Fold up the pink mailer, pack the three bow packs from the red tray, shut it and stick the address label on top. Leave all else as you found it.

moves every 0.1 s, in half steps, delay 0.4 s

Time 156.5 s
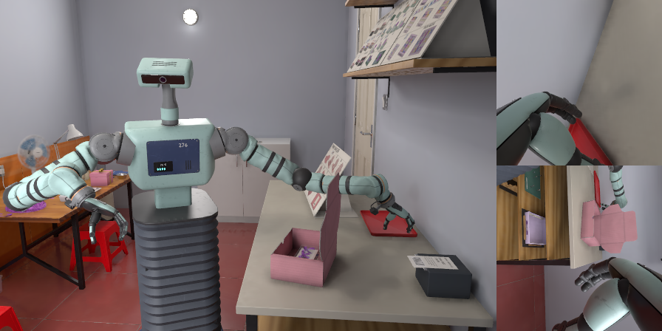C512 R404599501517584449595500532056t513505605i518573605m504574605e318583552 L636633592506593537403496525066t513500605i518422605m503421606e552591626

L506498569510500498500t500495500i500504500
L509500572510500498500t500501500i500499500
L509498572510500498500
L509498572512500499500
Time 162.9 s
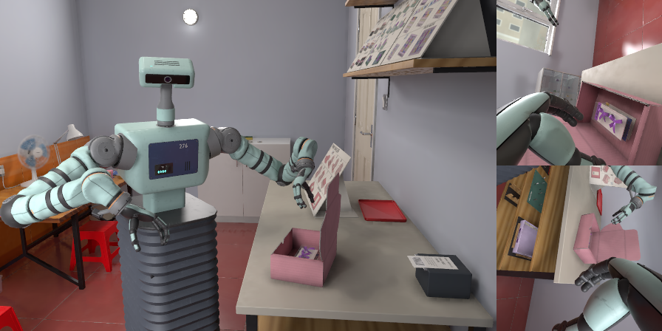C512 R439599489532584457580500560056t513505605i518573605m504574605e342583511 L550598572534591476558500581056t512495605i518427605m503426605e537594660

B513485570
B512487565
B511488558
B510489550
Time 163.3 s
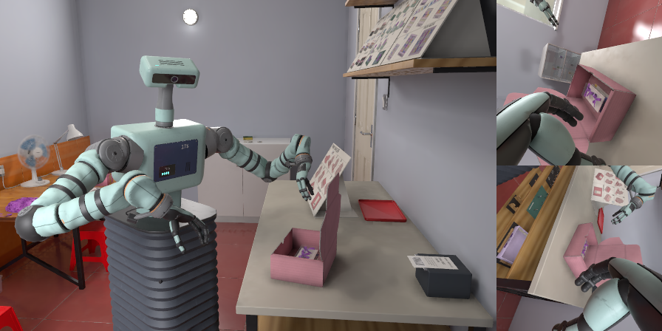C512 R467599487541584466564500577056t513505605i518573605m504574605e367583486 L555598595539591485537500593056t512495605i518427605m503426605e521594677

B508491541
B506493531
B504496521
B502498511
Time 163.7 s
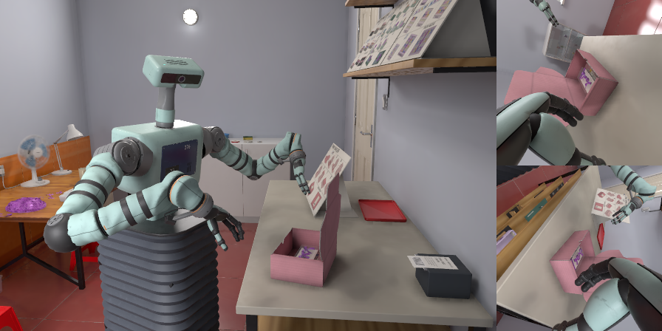C512 R490599492547584475547500588056t513505605i518573605m504574605e393583470 L555598614541591493518500598056t512495605i518427605m503426605e505594688

hold
hold
hold
hold
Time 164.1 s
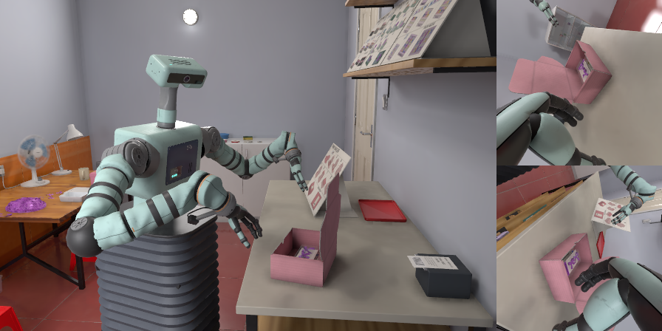C512 R502599495550584480537500593056t513505605i518573605m504574605e408583464 L554598624541591497507500600056t512495605i518427605m503426605e496594693

R535498501499484488500 L511498466494518489500
R571496504497470477500 L525498430488536479500
R584498503496464474500 L533500418487542476500
R584498503497464472500 L530500419487544476500e533534423
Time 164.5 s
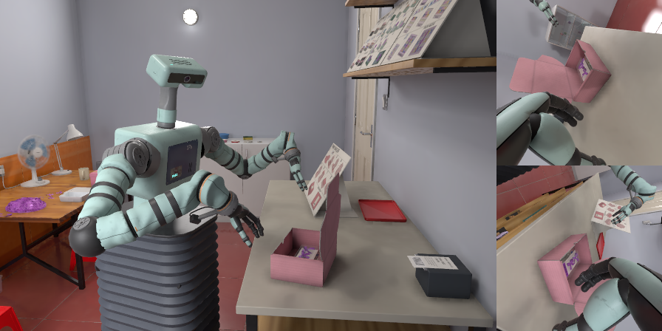C512 R502599496550584480537500593056t513505605i518573605m504574605e408583464 L554598625542591497507500600056t512495605i518427605m503426605e496594693

R582496504497464472500 L528498420485544475500e532530420
R580494504497464472500 L528498420486542474500e532520420
R582494504497466472500 L530498419486542474500e533510418
R581496502496472474500 L530498419487542476500e533502418
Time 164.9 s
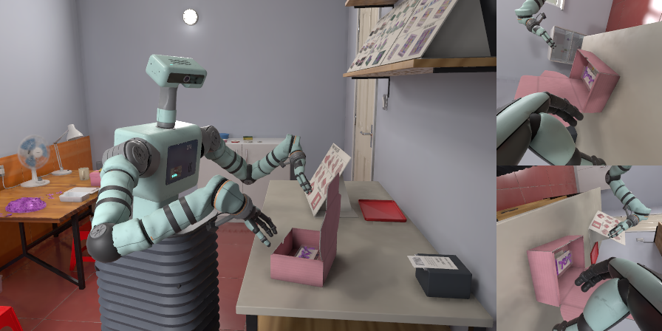C512 R515599496563577489519498598056t513505605i518573605m504574605e419589467 L559598612550585481529504596056t512495605i518427605m503426605e501599683

R571498499498484486500 L531500422487542476500
R556496502498494495500 L533500423487540476500
R539496516 L539496434490528482500
R524496529 L538496447495512491500
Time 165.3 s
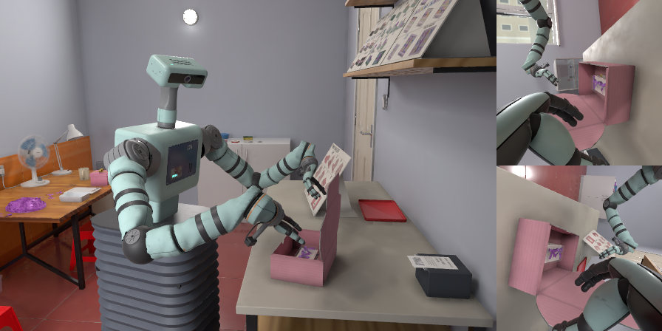C512 R535598497578563508491498600056t513505605i518573605m504574605e437592474 L566598593554572455560506580056t512495605i518427605m503426605e508604665

R512494523 L521496455
L501496459499500497500
R497496501 L496496474
Lm500501500
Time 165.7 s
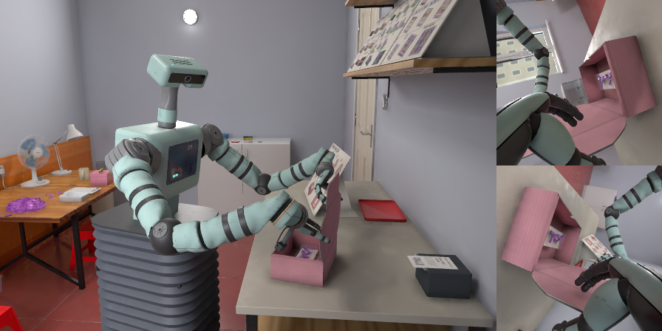C512 R548598499581558514483500598056t513505605i518573605m504574605e450589480 L574598575547559434580501559056t512495605i518427605m503426605e516601649

hold
hold
hold
hold
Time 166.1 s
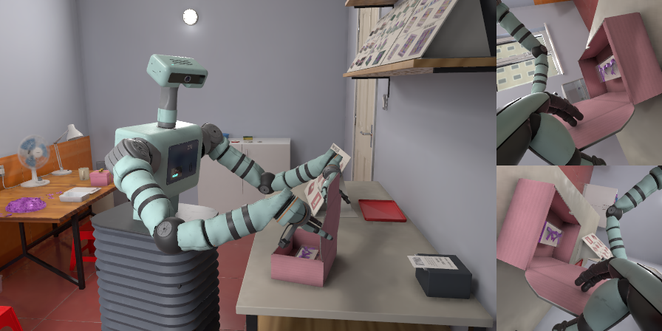C512 R550598501581557514483500599056t513505605i518573605m504574605e451590481 L577598567547557433582500558056t512495605i518427605m503426605e519598642

hold
R498498504
hold
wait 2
R505494504t500504500i500495500m499495500 L501496494t500496500i500505500m500505500
